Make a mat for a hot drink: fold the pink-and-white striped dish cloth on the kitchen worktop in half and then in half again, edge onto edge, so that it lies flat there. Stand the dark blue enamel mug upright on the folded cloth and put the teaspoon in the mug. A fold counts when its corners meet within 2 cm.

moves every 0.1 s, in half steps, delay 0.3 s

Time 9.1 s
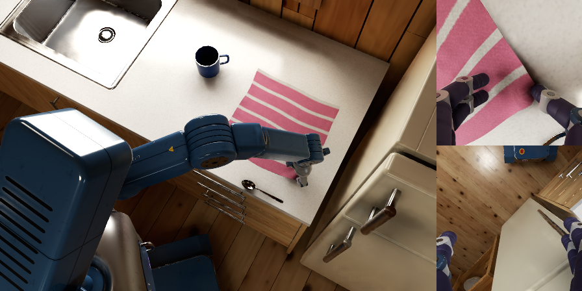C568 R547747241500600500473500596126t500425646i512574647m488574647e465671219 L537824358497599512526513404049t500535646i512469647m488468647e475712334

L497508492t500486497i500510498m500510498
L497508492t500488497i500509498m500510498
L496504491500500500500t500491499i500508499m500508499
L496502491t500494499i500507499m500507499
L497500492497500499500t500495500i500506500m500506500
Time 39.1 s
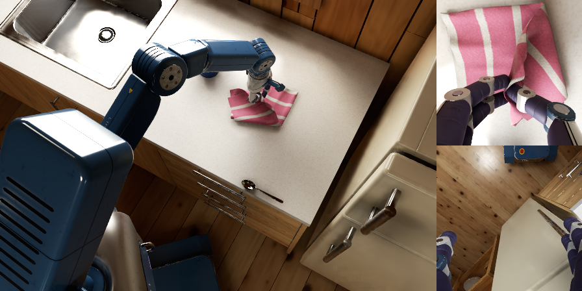C568 R547747241500600500473500596126t500425646i512574647m488574647e465671219 L513814417505600506437508423000t500506644i512493646m488493645e446710377

hold
L490496499m500510496
hold
L496498508503504498500
L510498522512518489500
L522504533518528483500
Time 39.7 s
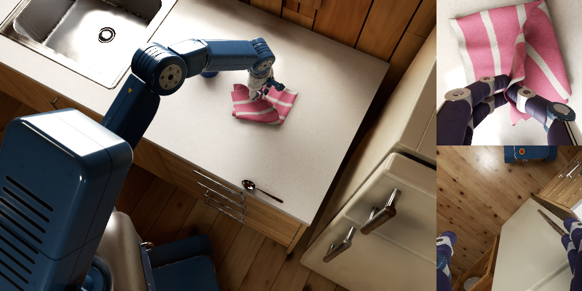C568 R547747241500600500473500596126t500425646i512574647m488574647e465671219 L513813417506600506436508423000t500506644i512493646m488493646e446710377

L532512534516528480500
L538522525511520481500
L543530514506510479500
L538530506502504482500
L517518501
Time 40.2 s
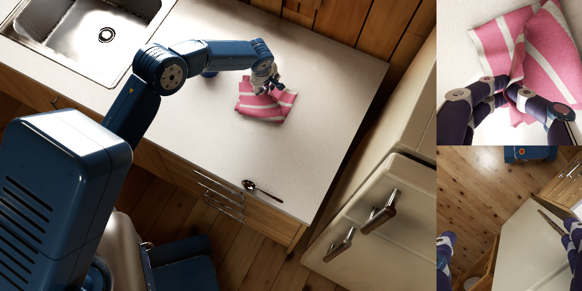C568 R547747241500600500473500596126t500425646i512574647m488574647e465671219 L521816423519597513425523438000t500506644i512493646m488493646e448714378

hold
hold
L488494501502498499500
hold
L490496499
